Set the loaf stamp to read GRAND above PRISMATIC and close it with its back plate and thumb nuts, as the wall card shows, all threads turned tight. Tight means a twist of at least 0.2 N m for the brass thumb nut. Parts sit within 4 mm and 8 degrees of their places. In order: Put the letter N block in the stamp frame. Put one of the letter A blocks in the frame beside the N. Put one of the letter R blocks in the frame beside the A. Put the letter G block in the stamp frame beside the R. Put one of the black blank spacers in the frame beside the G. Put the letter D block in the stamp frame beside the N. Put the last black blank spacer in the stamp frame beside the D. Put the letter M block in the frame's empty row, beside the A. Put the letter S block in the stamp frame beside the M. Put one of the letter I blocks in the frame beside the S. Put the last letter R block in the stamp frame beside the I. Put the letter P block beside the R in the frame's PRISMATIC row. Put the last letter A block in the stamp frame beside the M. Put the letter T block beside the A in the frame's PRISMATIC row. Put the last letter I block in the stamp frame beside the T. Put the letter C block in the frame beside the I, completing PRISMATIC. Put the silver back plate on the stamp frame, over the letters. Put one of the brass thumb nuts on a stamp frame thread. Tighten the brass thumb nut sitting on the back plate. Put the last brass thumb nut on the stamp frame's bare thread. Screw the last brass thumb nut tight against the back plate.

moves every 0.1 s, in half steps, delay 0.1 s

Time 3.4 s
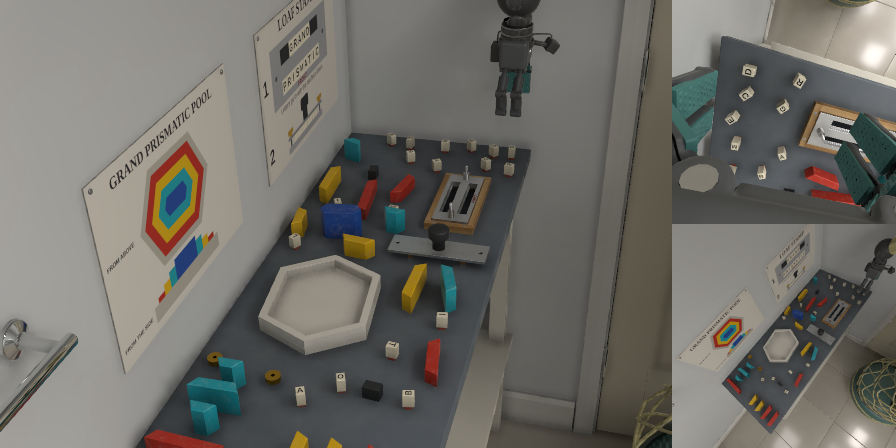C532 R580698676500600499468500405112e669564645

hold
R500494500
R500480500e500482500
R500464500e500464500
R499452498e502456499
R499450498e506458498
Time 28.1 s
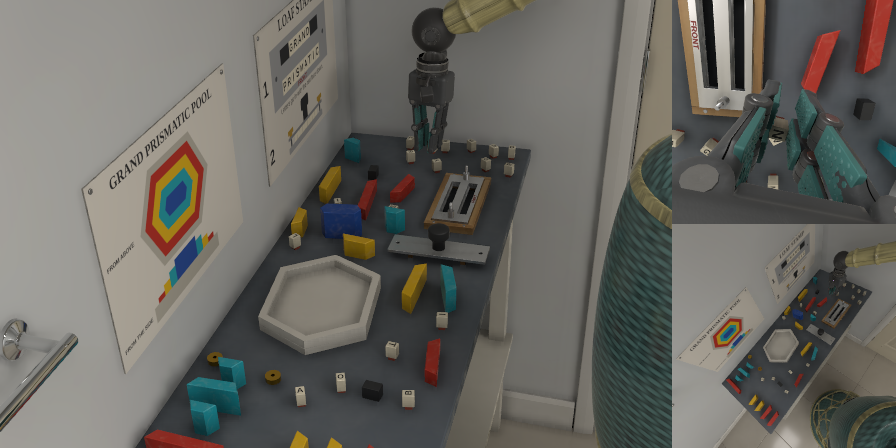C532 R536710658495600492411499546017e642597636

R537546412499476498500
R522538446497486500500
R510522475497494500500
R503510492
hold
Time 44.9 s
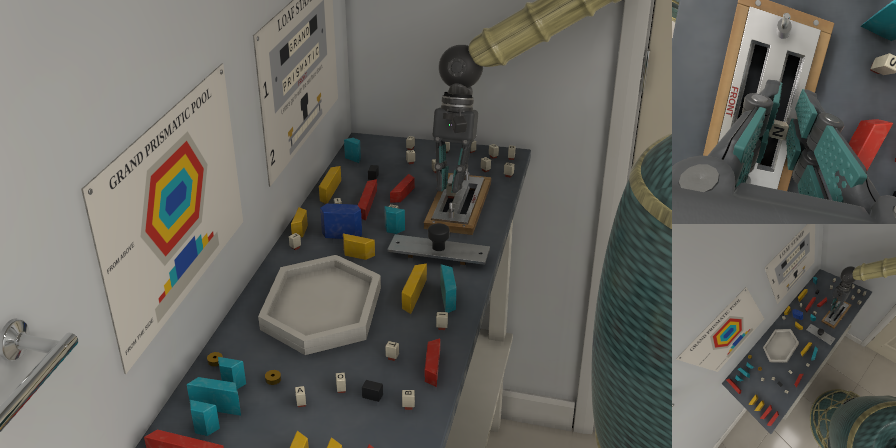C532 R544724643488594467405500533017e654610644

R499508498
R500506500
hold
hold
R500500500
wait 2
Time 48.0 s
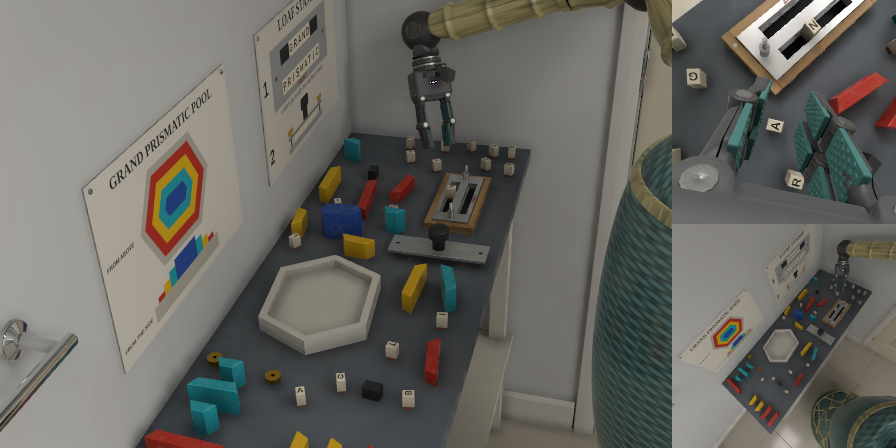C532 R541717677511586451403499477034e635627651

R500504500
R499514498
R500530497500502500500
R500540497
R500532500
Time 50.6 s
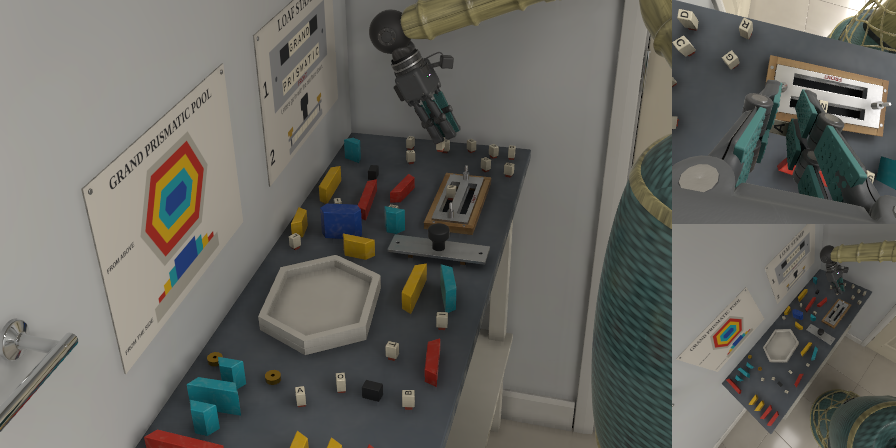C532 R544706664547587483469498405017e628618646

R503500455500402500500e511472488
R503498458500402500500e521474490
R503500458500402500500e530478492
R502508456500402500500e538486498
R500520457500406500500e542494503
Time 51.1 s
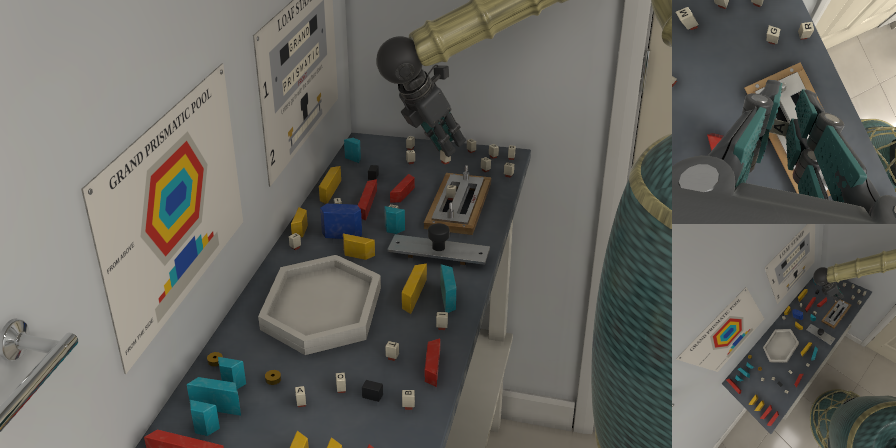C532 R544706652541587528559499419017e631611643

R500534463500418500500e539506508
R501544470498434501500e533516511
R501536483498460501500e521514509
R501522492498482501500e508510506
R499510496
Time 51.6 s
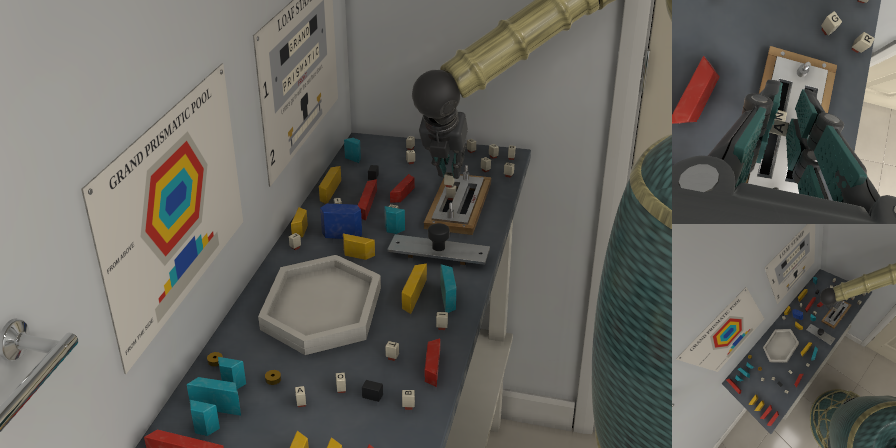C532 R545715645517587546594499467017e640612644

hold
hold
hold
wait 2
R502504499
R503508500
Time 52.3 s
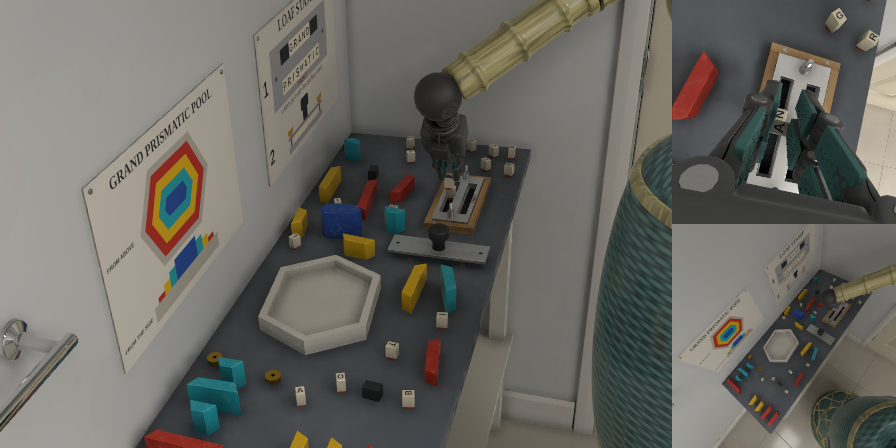C532 R545716645516587546595499468017e640613645

R501510502
R500508500
R499508498
R499508498
R501510502
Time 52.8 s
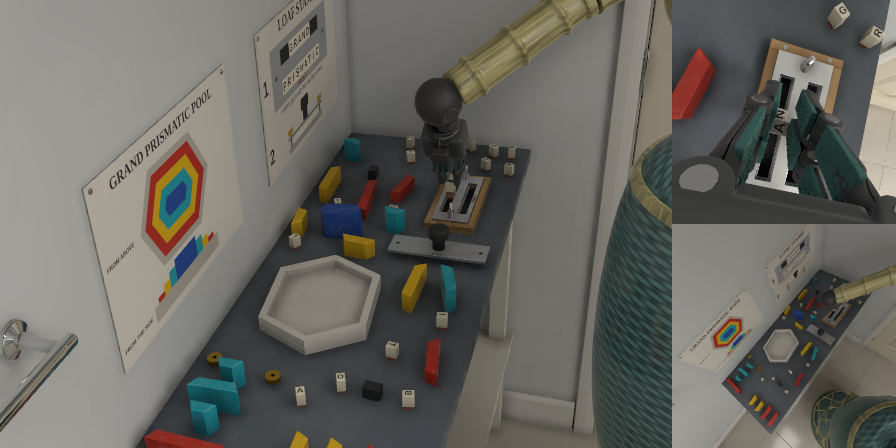C532 R545719645516587546595499468017e640613645

R501510504
R500508503
R501508502
R500510500
R500510500
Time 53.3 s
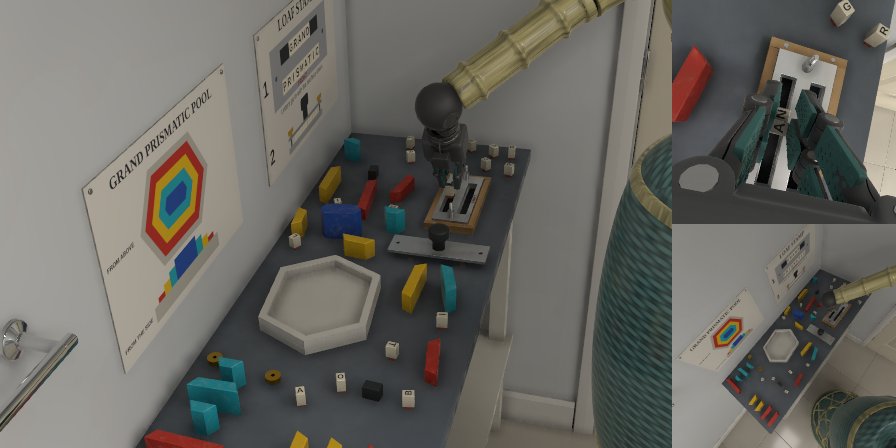C532 R545721645516587546595499468017e639614646

R500510500e498510504
R500500500
R500494500
hold
hold
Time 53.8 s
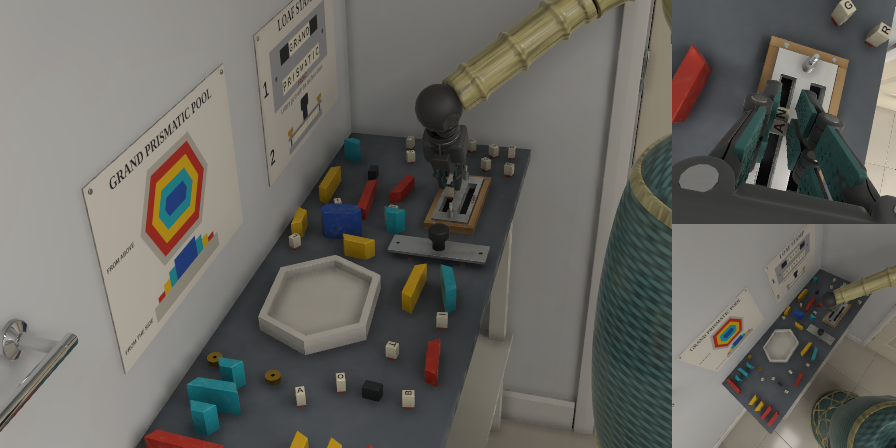C532 R545722646516587546595499468017e639615646

hold
hold
R499488498
R499480498
R502484499
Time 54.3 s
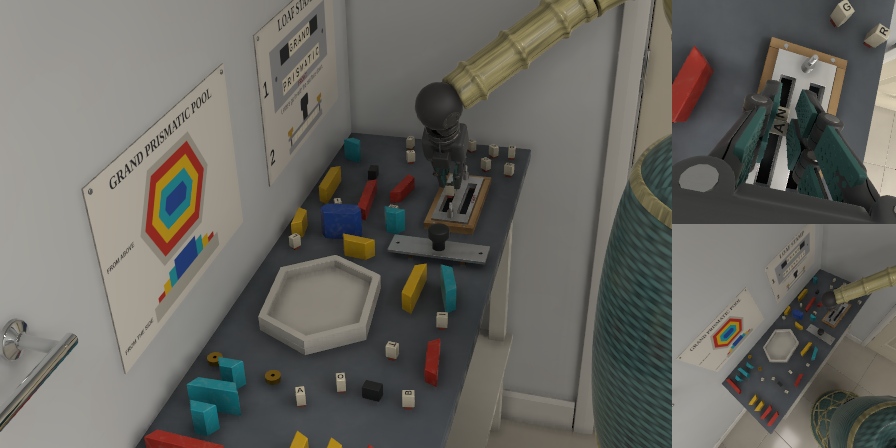C532 R545720645516587546595499468017e639615646

hold
R500498500
hold
R499500498
R499504498
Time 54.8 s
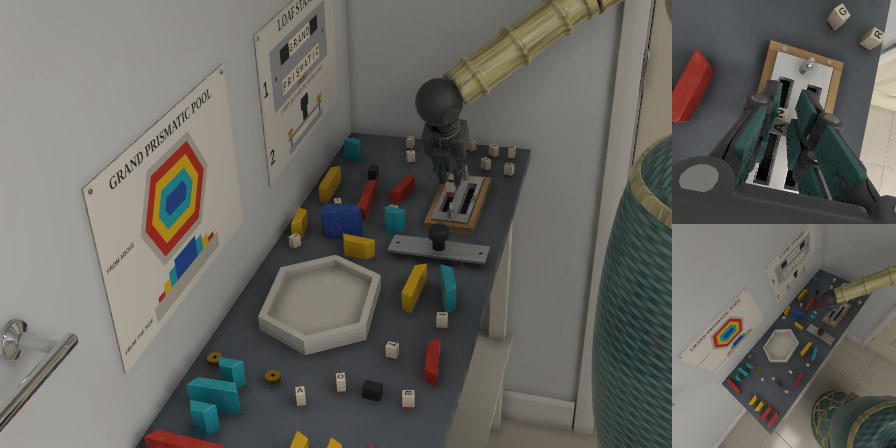C532 R545719645516587546595499468017e640614645

R497508500
R497510500
R500510500
R500510500
R500510500
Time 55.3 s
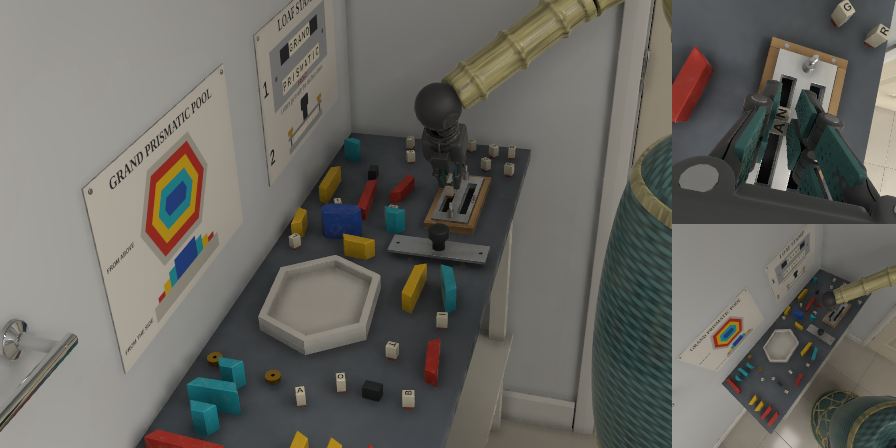C532 R545721646516587546595499468017e639614646

R499510498
R499514498
R500514500
R500510500
hold
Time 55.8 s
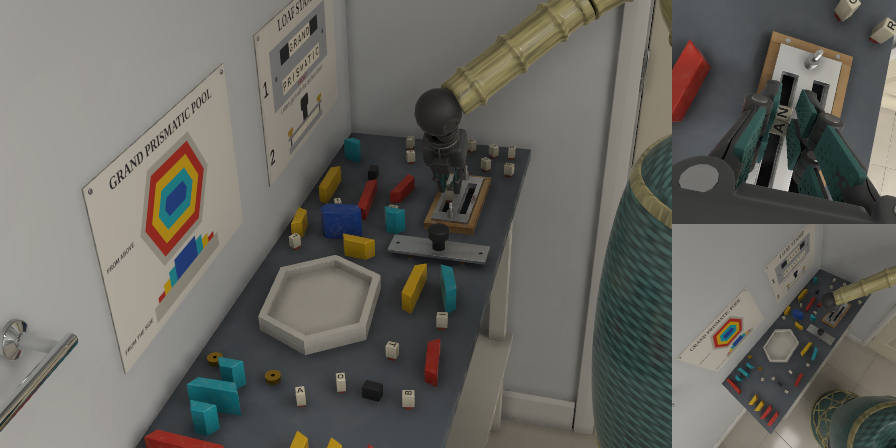C532 R545724645516587546595499468017e638615646

hold
R500500500
hold
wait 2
R499500498500500500510
R499500498500500500508
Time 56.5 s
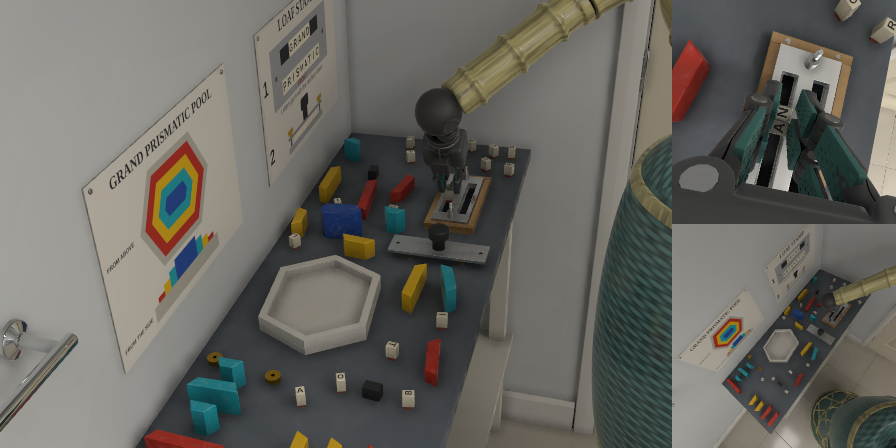C532 R545724645516587546595499468017e638615646

hold
R500500500
R500498500
R500492500
R498476501500502500500
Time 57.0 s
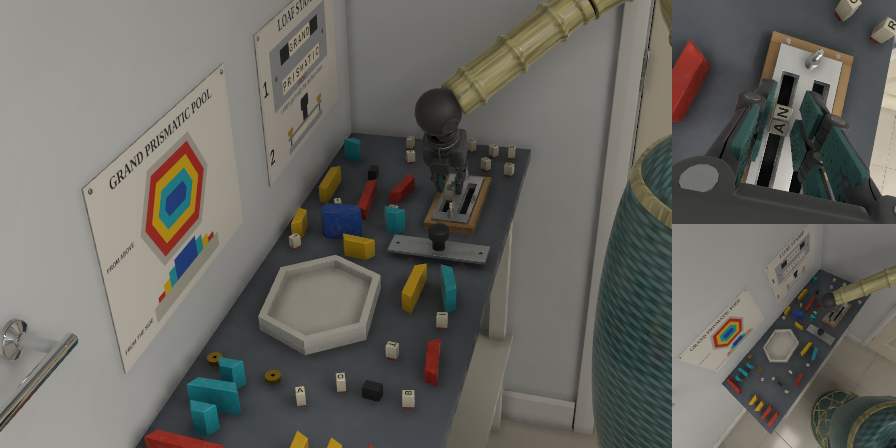C532 R545724645516587546595499468025e638615646

R498452504500510500500e508482491
R495440512500526500509e499480490
R490448528500550500500e478486490
R484468540498570501500e459496493
R481488548498584501500e448510498
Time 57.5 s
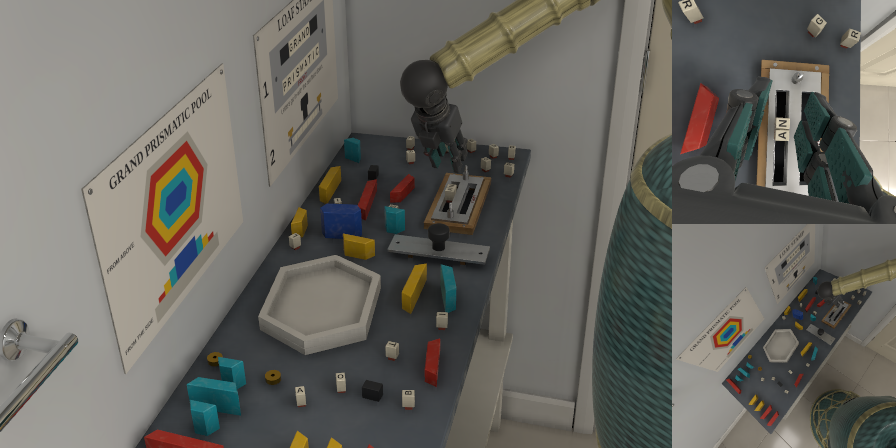C532 R543712650528588540582500443034e637611644

R481496551500590503500e446520502
R481500551500592503500e453524504
R481500551500594503500e457528505
R479500550503592503500e464530507
R478500551503592503500e472532508
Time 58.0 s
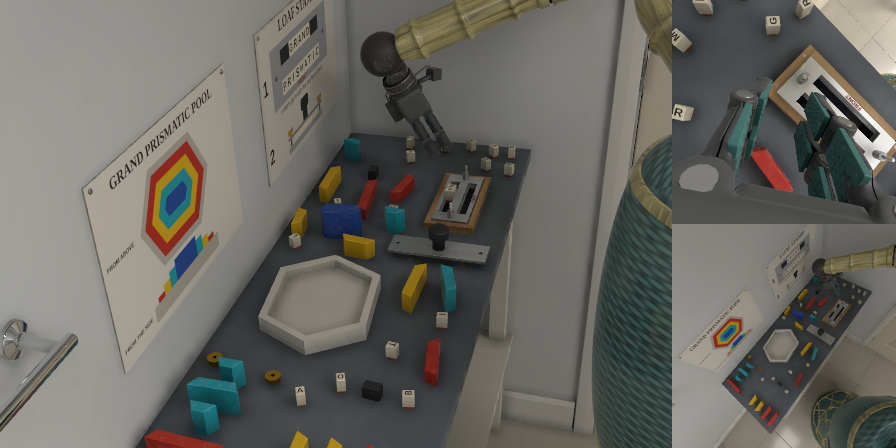C532 R538711664546589504509500400034e624616644

R481500551503592503500e478530508
R479500552504592502500e485532510
R478500551504592502500e494530511
R477500549504592502500e499528511
R478500551504590502500
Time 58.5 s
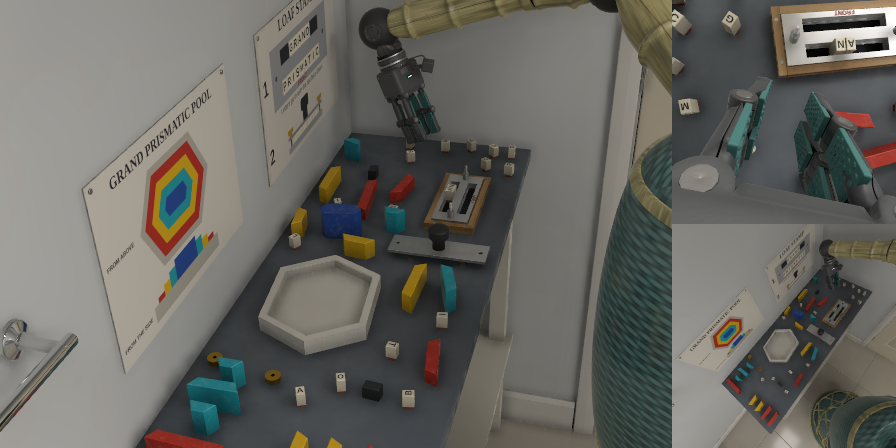C532 R532711678532589469428502430034e618625647

R481508545504582502500
R483520536504566502500
R488524523503544500500
R496522511501522502500
R498516501e508512506
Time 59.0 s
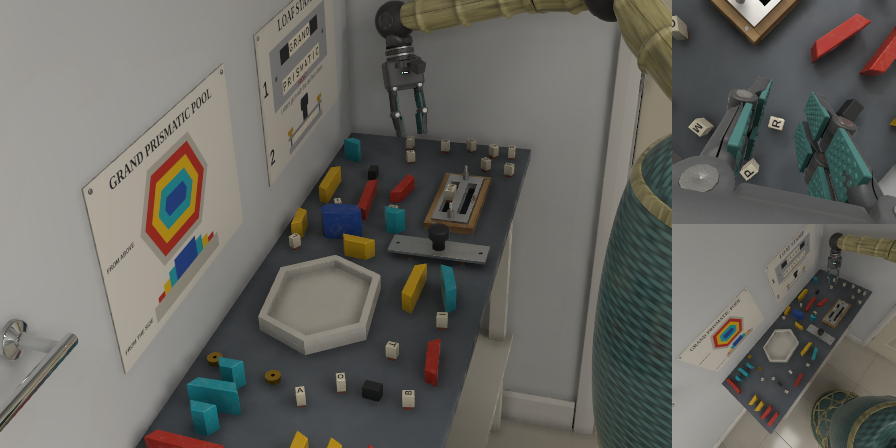C532 R528715689510590458401503484034e619630649

hold
hold
R500498500
hold
hold
R499506498
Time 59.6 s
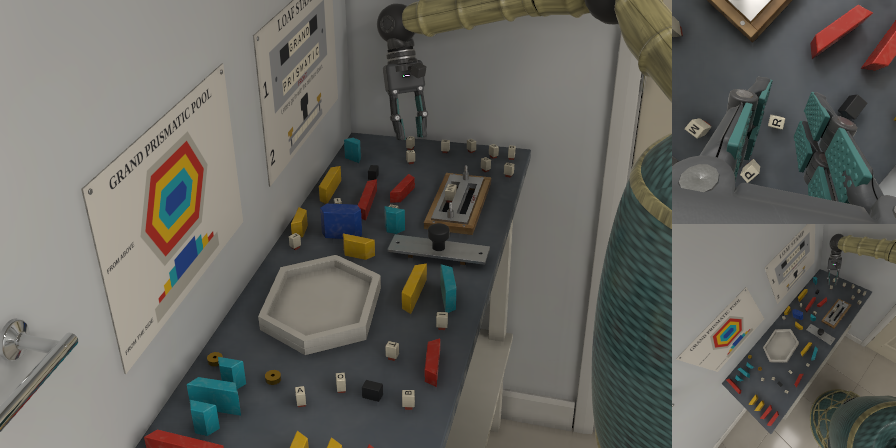C532 R528717689509590458401502485034e620632650

R500514497
R502530499502498499500
R500540500
R499534498
R500520500
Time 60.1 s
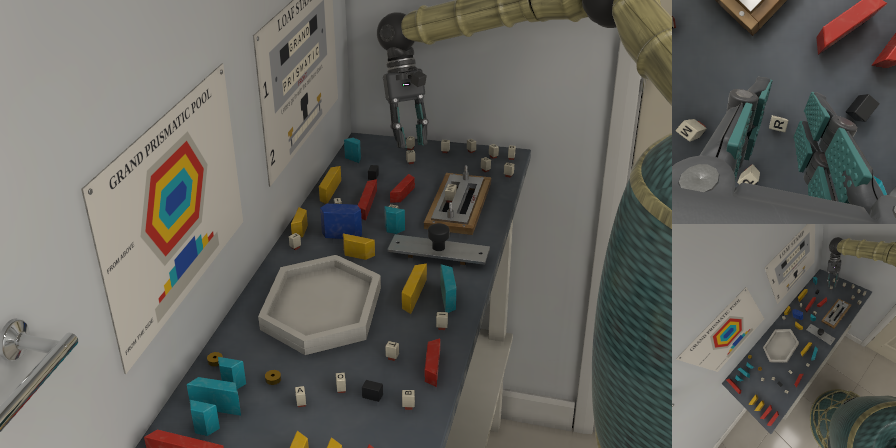C532 R528723689509590459401503484034e619634650

R502506499
hold
R499498498
R499500498500500500479
hold
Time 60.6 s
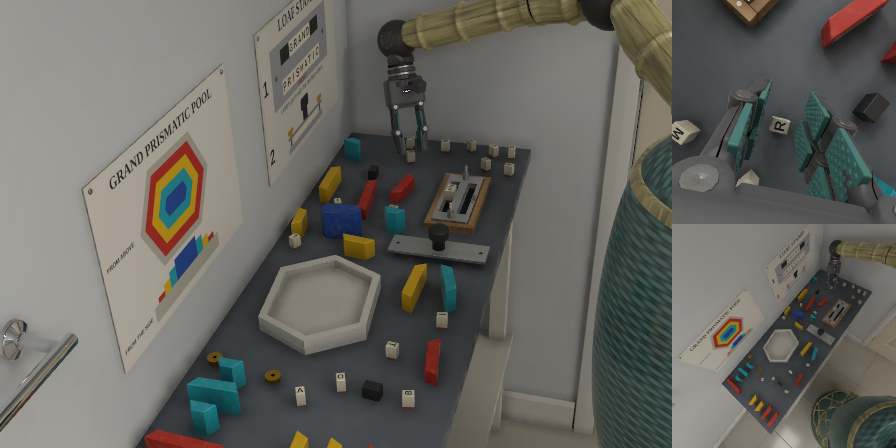C532 R528726689509590459401503484034e619635650

hold
hold
hold
hold
R499488498
R500474497500496500500
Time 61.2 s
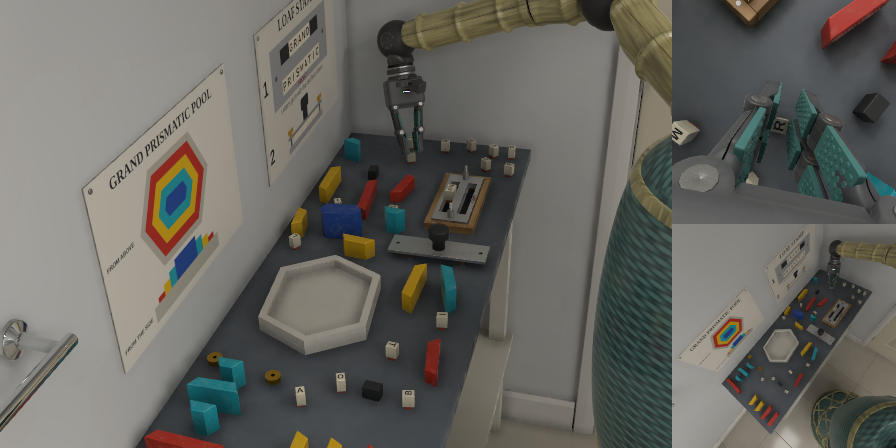C532 R528726689509590458401503484017e618635650

R502448490500486500500e507482496
R507426481500470500500
R514424464500444500500
R518436447499422498500
R520460438499408498500e500460484
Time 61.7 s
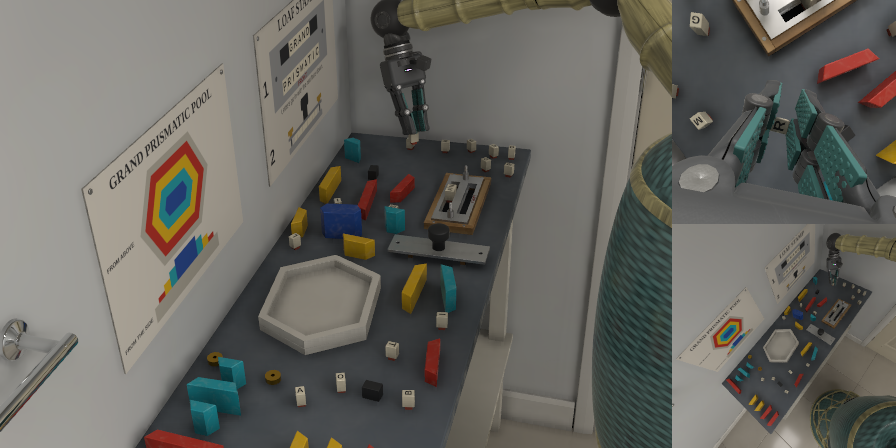C532 R530710683521591463411502454017e620627648

R522482436499400498500e508468488
R523498438499398498500e514468488
R521500439499400498500e521468490
R520498438500400500500e528468492
R520498438500400500500e536470493
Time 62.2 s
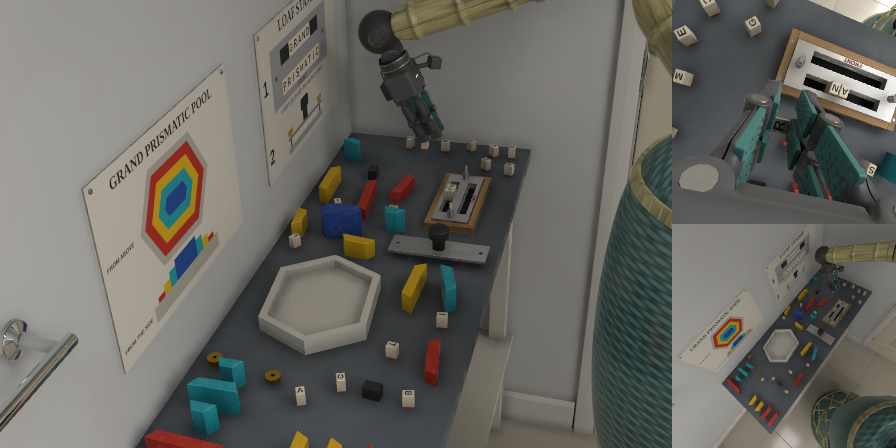C532 R536706666542591495485502401017e623617645

R522498436499400498500e543474495
R520500438499402498500e548480498
R518508439500402500500e554486501
R517520440499404498500e555496505
R515534447497416500500e548508509
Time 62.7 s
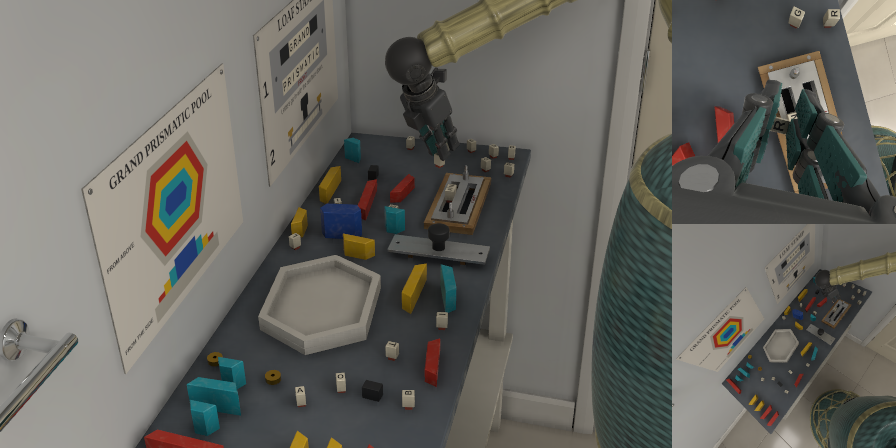C532 R542707650528591532572502430017e636611643

R512544455497432500500e539516511
R508538472498458501500
R504522486500482500500
R502508496500494500500
R500502500
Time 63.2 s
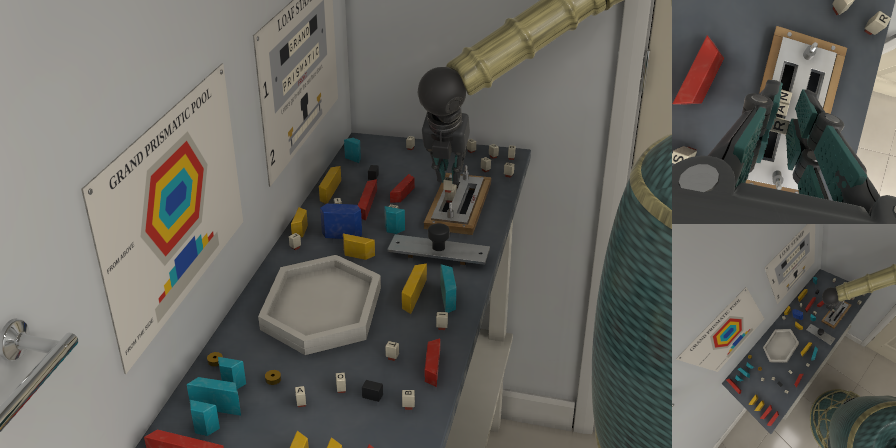C532 R544716641512591540595502468017e643613645

hold
hold
hold
hold
R499502498
R499506498
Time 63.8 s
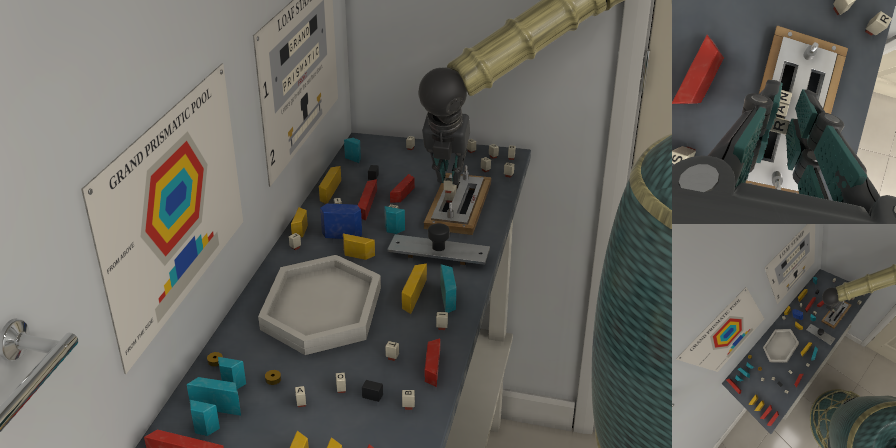C532 R544716641512591540595502468017e644613645

R499508498
R499510498
R499510498
R500510500
R500510500
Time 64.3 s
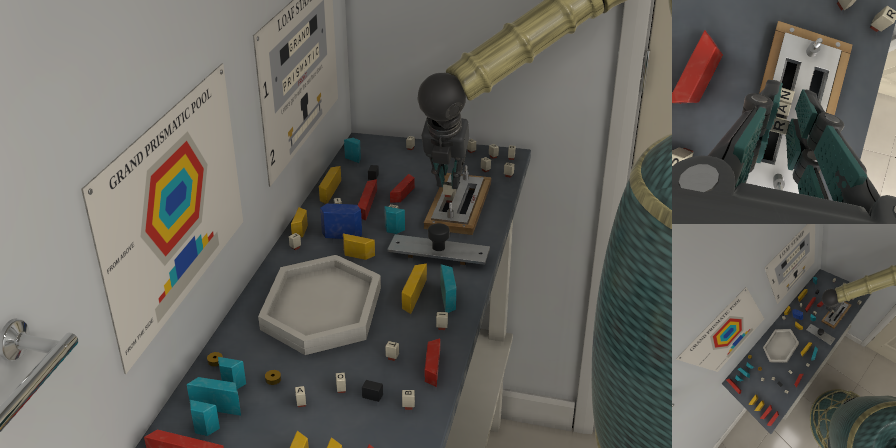C532 R544719641512591540595502468017e642614646

R501510502
R501508502
R501508502e502510506
R501508502
R500510503
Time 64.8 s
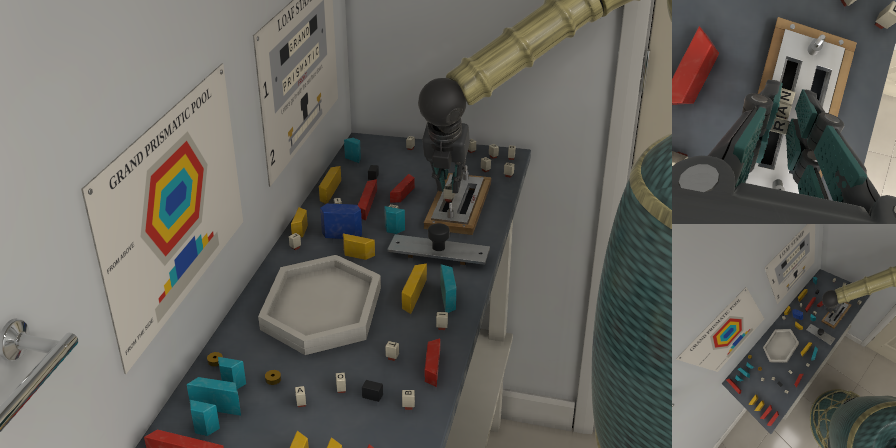C532 R544721642512591540595502468017e642616646

R500510500
R499510498
R499510498
R500510500
R500508500
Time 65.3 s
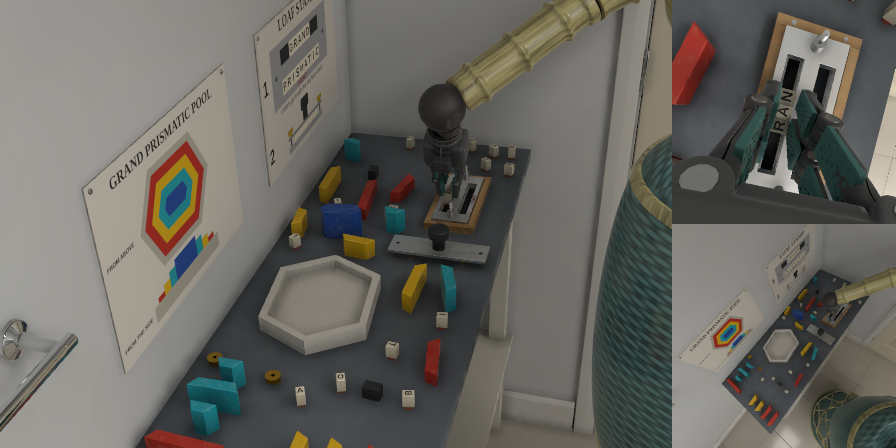C532 R544724642512591540595502468017e641617647

hold
hold
R500500500
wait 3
R499500498500500500510
R499500498500500500508
hold
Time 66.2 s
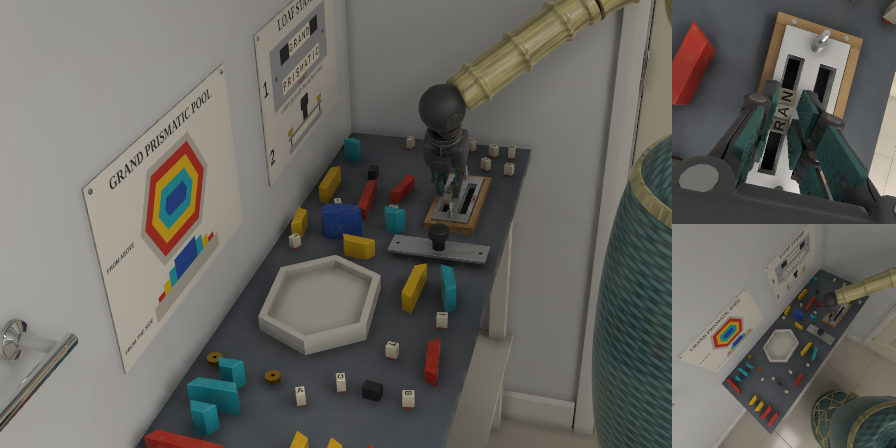C532 R544724642512591540595502468026e641617647

R500500500
R500496500
R500488500
R504472505500504500500
R513448515500510500500e526484493
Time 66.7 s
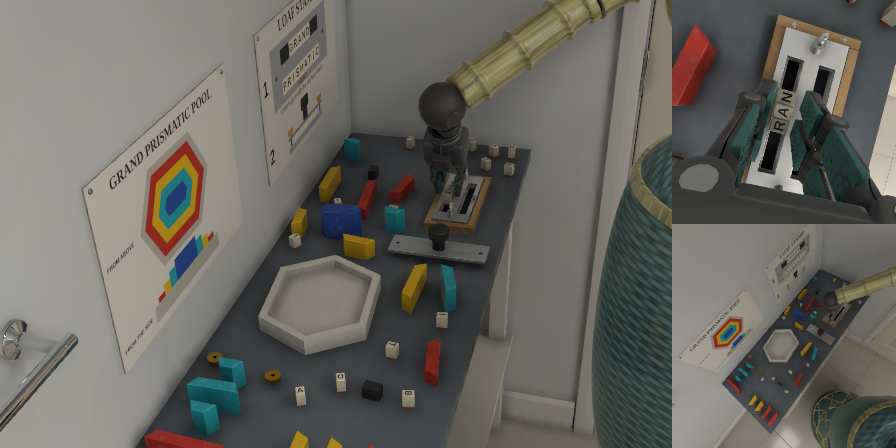C532 R544723642512591540595502468025e641616647

R528436539502522499509e539482493
R551452575503540495500e540490497
R568474600505556493500e539504503
R577490613505564493500e534512505
R577502610506562492500e525516507
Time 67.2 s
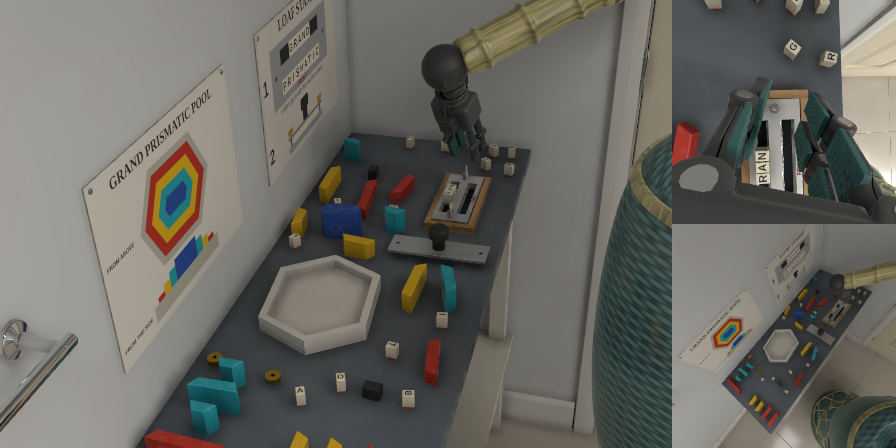C532 R557711660528590535578500437034e651614646

R565516590503550492500e511520509
R544526563502536493500e501520510
R523526533503520495500e495516507
R509518511
hold
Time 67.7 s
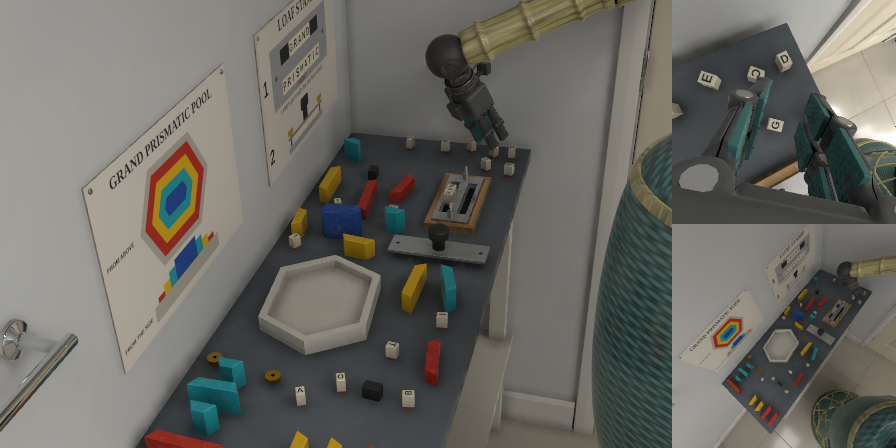C532 R569716678543587524552498414034e655619648

R499500498
R500500500501500502500
hold
R500500500500500500500
R499502498
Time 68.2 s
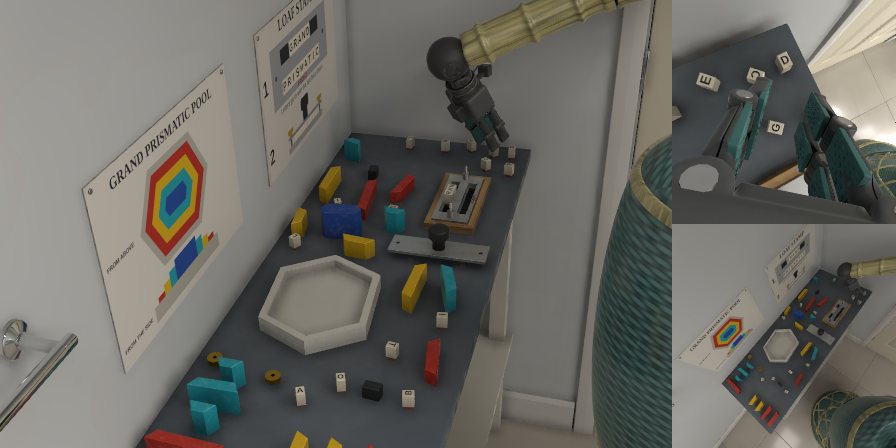C532 R570717679543587525552499414034e655619648

R499508498
R500518500
R500532500
R498538501500498500500
R500528500
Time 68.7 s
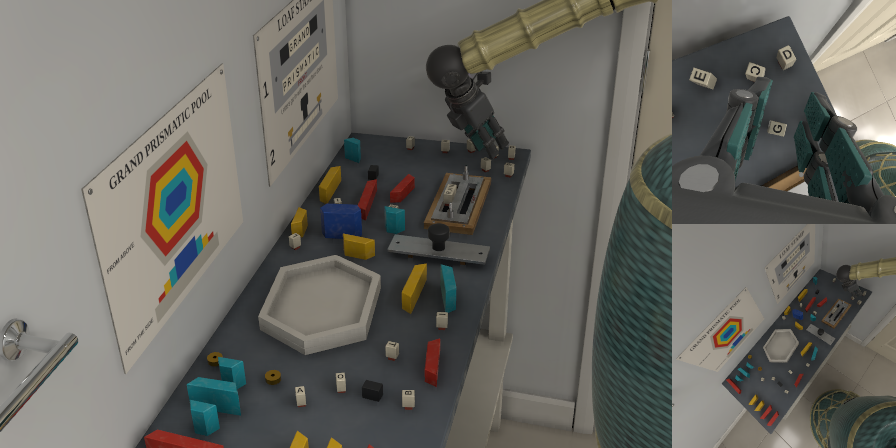C532 R570722679543587525552499414034e653620649

R499514498
R500506497
hold
hold
R499498498500500500479
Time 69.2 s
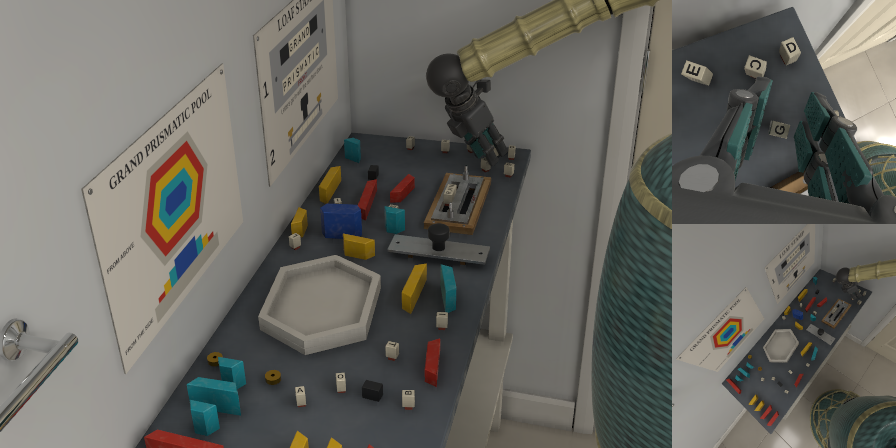C532 R570725679543587525552499415034e652622649

Re503506503
hold
hold
hold
hold
R500490500
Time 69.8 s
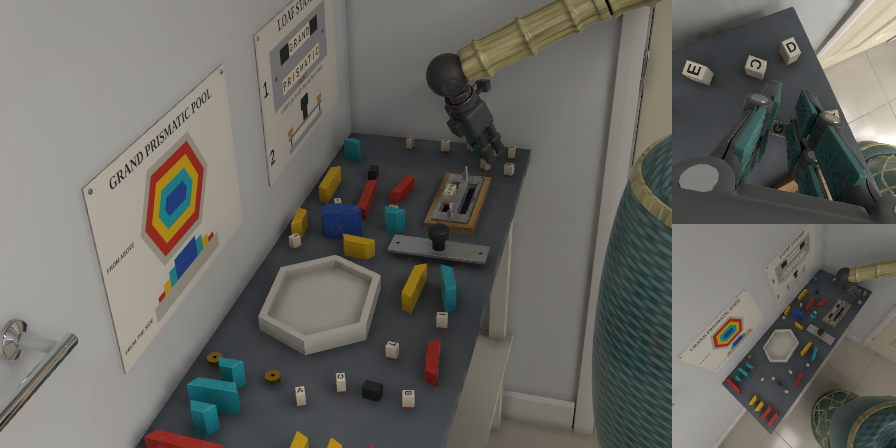C532 R569725679543587525552499415017e653622650

R497476497
R489446481500492500500
R475422459500480500500e507462483
R453420424500464500500e494460481
R432438397500452500500e473456478
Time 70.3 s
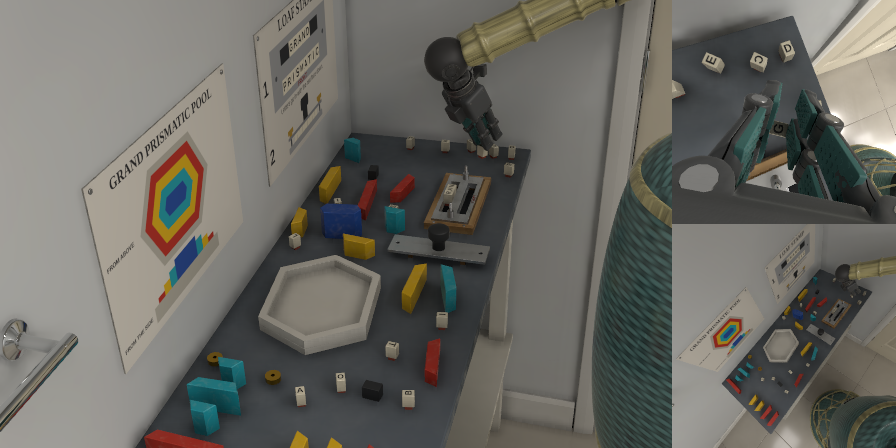C532 R565712673539587530561499421017e654617647

R422472382502446499500e453462480
R421504381500444500500e443476486
R431534393499448498500e438492493
R442548412497456500500e439504497
R463542445498472501500e460508500
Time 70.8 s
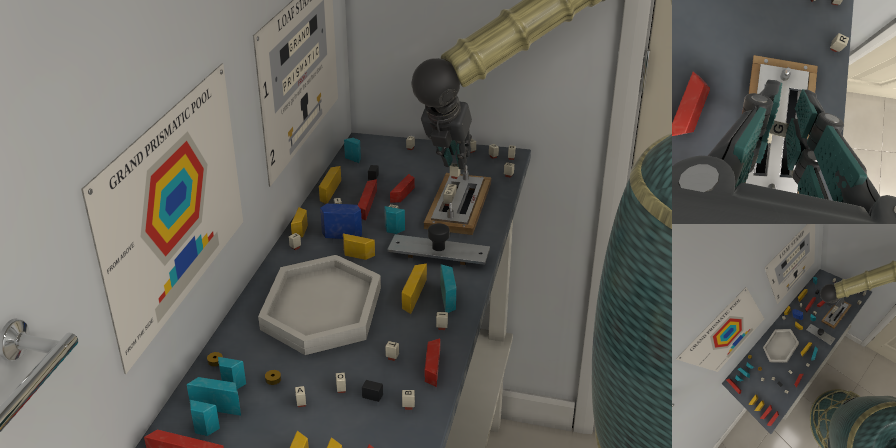C532 R546711643521586546591499459017e641609643

R482526473498488501500e481508503
R495512491
hold
hold
hold
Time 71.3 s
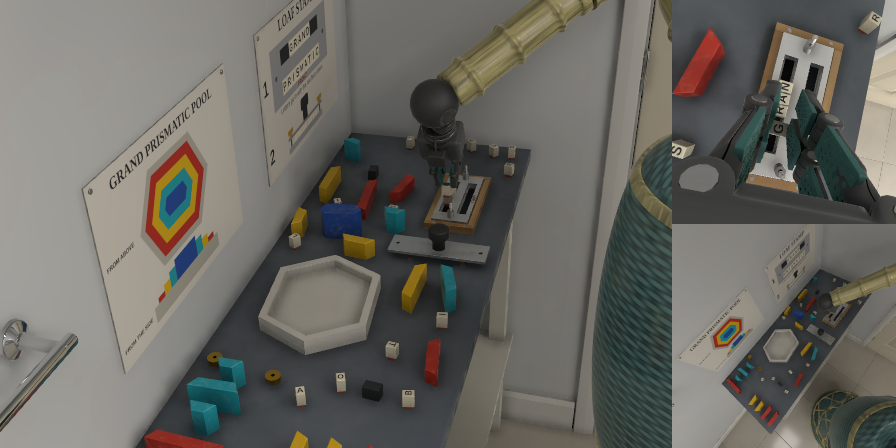C532 R542716637517587546595499468017e635610643

hold
R503504503
R502506506
R501508504
R500510500
R499510498
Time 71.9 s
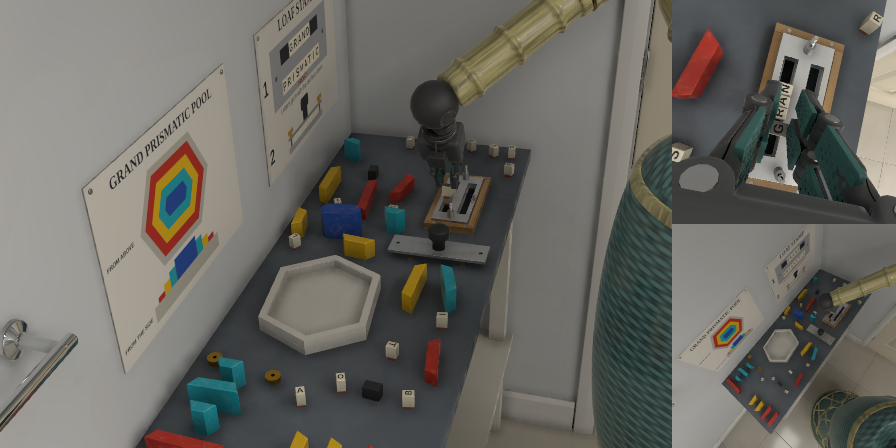C532 R543717638517587546595499468017e635611643

R499510498
R500508500
R501508502
R501508502
R500510503
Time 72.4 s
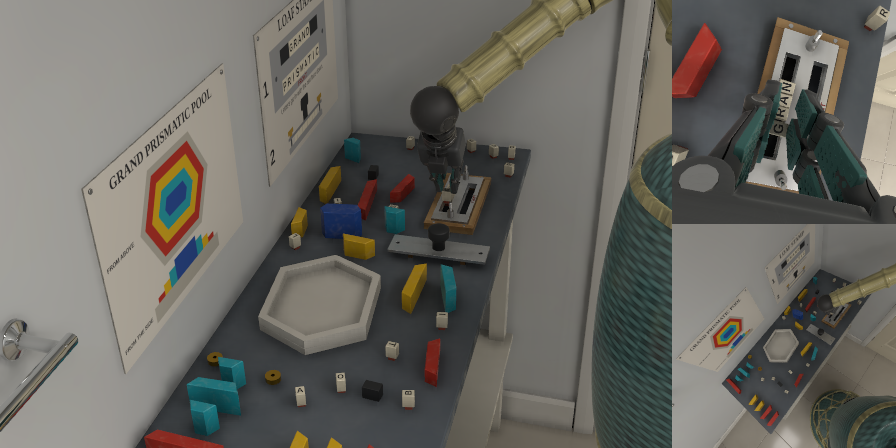C532 R543720638517587546595499468017e634612644

R500510503
R500510500
R500510497
R500510497e501510507
R500510500
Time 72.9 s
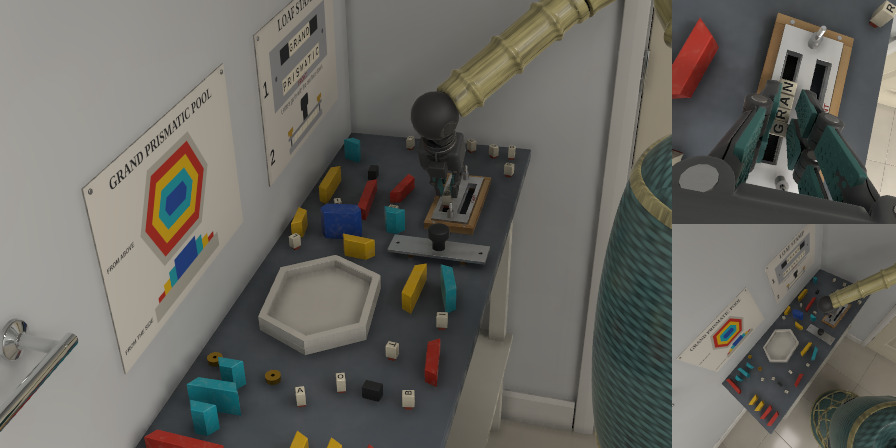C532 R543723639517587546595499468017e633613644

R500510500
R500500500
hold
hold
hold
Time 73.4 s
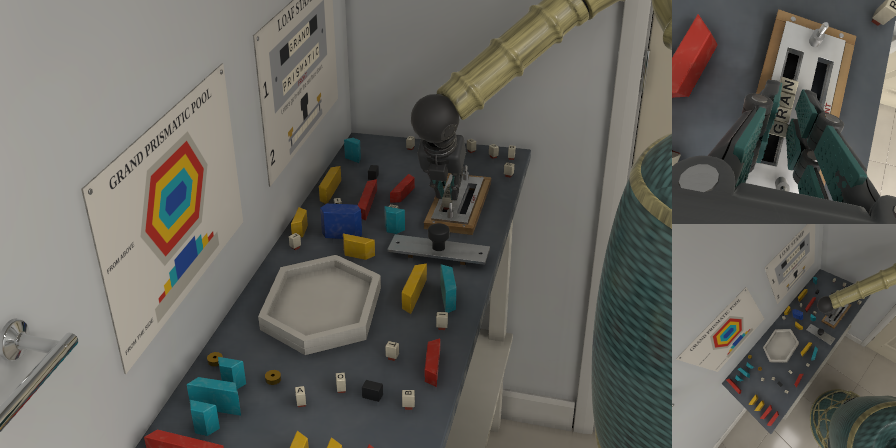C532 R543724639517587546595499468017e633614645

hold
hold
R500500500500500500510
R500500500500498500507
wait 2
R499498498
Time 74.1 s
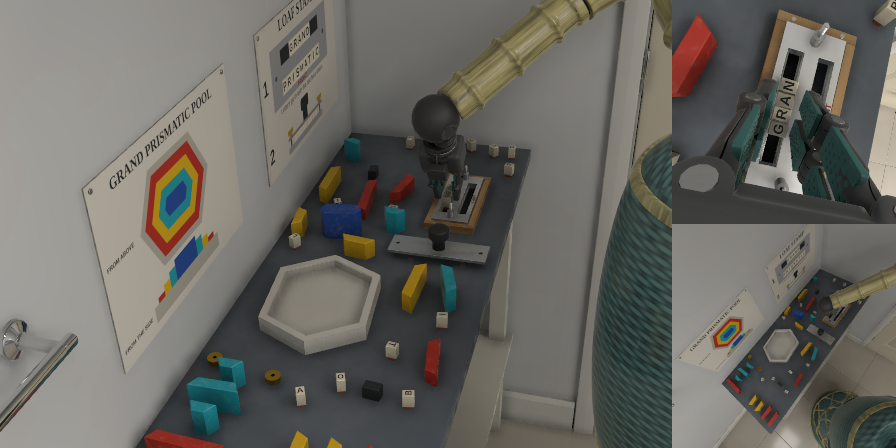C532 R543724639516587547595499468024e633614645

R499492498
R499482498
R496460490500498500500
R493442477500494500510e514474488
R481446445500484500500e497472484
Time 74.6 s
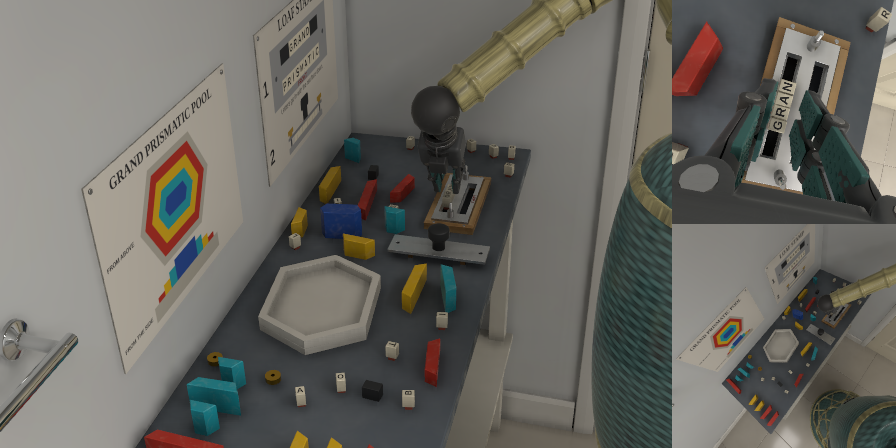C532 R542717638516587547595499470025e634611643

R471466411500472500500e472472480
R460484387500464500500e449472475
R456494376500460500500e437476473
R455500372500458500500e426482469
R455502369500458500500e423482466
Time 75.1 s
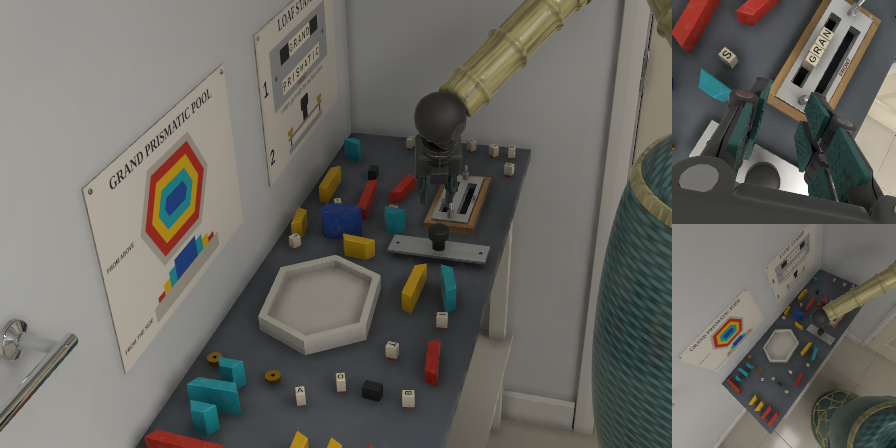C532 R533711610501587550600500500034e625603638

R455502369500460500500e420484463
R455500369497458500500e421486460
R455500369497458500500e419488456
R455502369498458501500e417492453
R454502368498458501500e417496450
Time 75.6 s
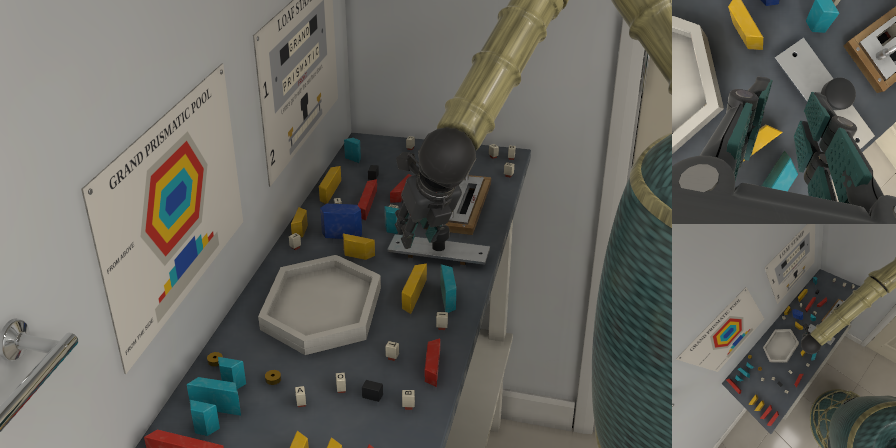C532 R521711575482587546593499538034e603599626

R454500368497458500500e419498446
R455500369499458498500e420500442
R455502369498458501500e422502441
R454502368498458501500e423506439
R454500368498458501500e428508438
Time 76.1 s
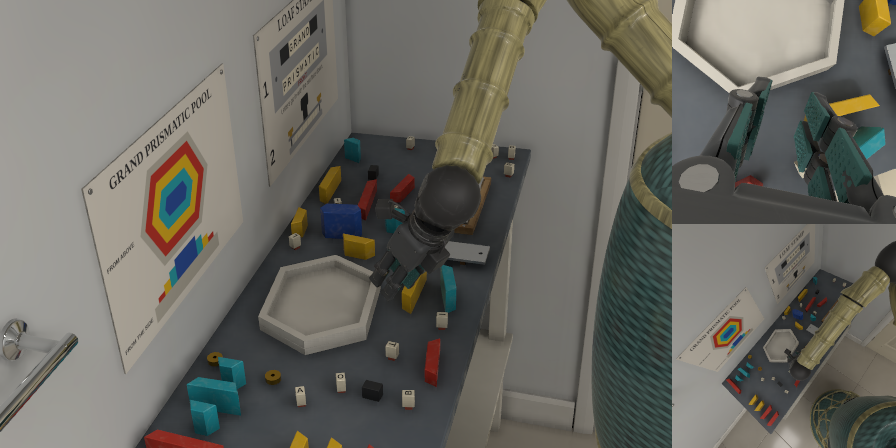C532 R509711539466587536571499570034e580597610

R455504369498458501500e431512438
R456508374497458500500e433518439
R464522394497466500500e439524447
R472534421498474501500e448530458
R483534456498484501500e463526476
